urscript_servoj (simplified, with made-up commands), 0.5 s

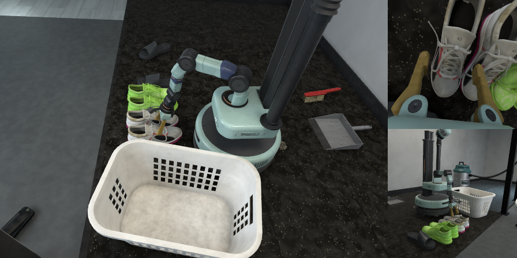R joints 21 74 97 132 13 -158, 393 -91 111, 33 5 -94, 9 -100 -2, 92. Torso joints 122. Camera 375 775 1078, -13 -65 -75, -99 10 9
servoj([0.3731, 1.2918, 1.7000, 2.3050, 0.2215, -2.7503])
rq_move(20)
set_torso([0.122])

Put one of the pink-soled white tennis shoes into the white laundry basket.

servoj([0.3491, 1.5112, 1.4285, 2.1956, 0.2035, -2.6144])
rq_move(122)
